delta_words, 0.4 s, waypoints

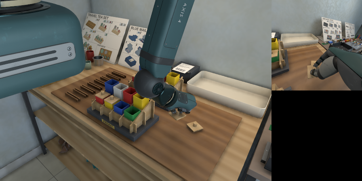R 147 395 529, 0 87 50, 100 0 -1, 2, tips 15 34 125, 16 58 126, 7 45 63. Base. Camera 498, 0 51 86, 100 0 0

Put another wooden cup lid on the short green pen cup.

R left 87 up 75 away 8 ccw 9 close 2t501508498i501492497m500500500
